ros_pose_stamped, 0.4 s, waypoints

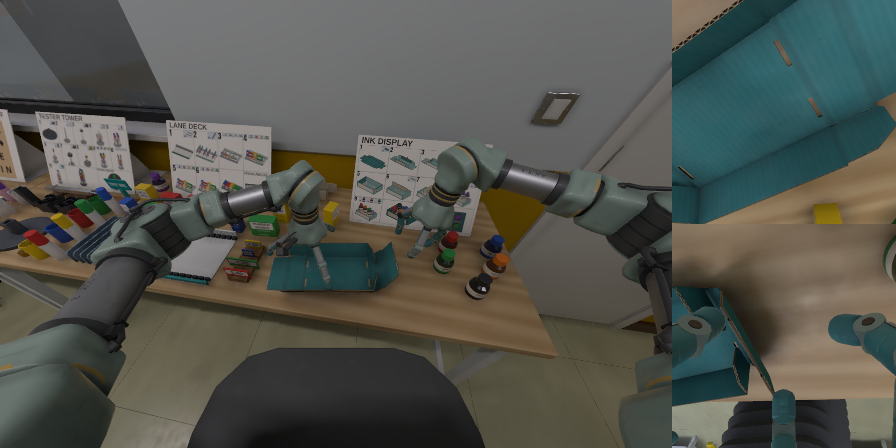R 505 -208 961, 0 17 -99, -79 -61 -10, 73, tips 0 -51 147, 36 20 147, -36 20 147. L 488 70 920, 0 0 -100, 2 100 0, 142, tips 0 109 127, 93 -54 131, -95 -55 129. Base. Head 0 44. Camera 109 -1 1413, 72 0 -70, 0 -100 0
right_pose: {position: {x: 0.5048, y: -0.2076, z: 0.9610}, orientation: {x: -0.896, y: 0.436, z: 0.037, w: 0.075}}
right_gripper: {position: 0.0730}
right_thumb: {thumb_x: 0.0000, thumb_y: -0.0512, thumb_z: 0.1473}
right_index: {index_x: 0.0358, index_y: 0.0205, index_z: 0.1470}
right_middle: {middle_x: -0.0356, middle_y: 0.0204, middle_z: 0.1470}
left_pose: {position: {x: 0.4878, y: 0.0699, z: 0.9199}, orientation: {x: -0.012, y: -1.000, z: -0.002, w: 0.001}}
left_gripper: {position: 0.1421}
left_thumb: {thumb_x: 0.0000, thumb_y: 0.1087, thumb_z: 0.1273}
left_index: {index_x: 0.0929, index_y: -0.0535, index_z: 0.1306}
left_middle: {middle_x: -0.0951, middle_y: -0.0548, middle_z: 0.1289}
base: {forward: 0.0000, left: 0.0000, turn_left: 0.000}
head: {pan: 0.003, tilt: 0.765}

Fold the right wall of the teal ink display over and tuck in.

right_pose: {position: {x: 0.5101, y: -0.2142, z: 0.9569}, orientation: {x: -0.976, y: 0.192, z: 0.018, w: 0.099}}
right_gripper: {position: 0.0391}
right_thumb: {thumb_x: 0.0000, thumb_y: -0.0333, thumb_z: 0.1468}
right_index: {index_x: 0.0215, index_y: 0.0126, index_z: 0.1460}
right_middle: {middle_x: -0.0213, middle_y: 0.0126, middle_z: 0.1460}
left_pose: {position: {x: 0.4881, y: 0.0697, z: 0.8713}, orientation: {x: -0.002, y: -1.000, z: 0.000, w: 0.001}}
left_thumb: {thumb_x: 0.0000, thumb_y: 0.1082, thumb_z: 0.1275}
left_index: {index_x: 0.0954, index_y: -0.0549, index_z: 0.1280}
left_middle: {middle_x: -0.0957, middle_y: -0.0552, middle_z: 0.1282}
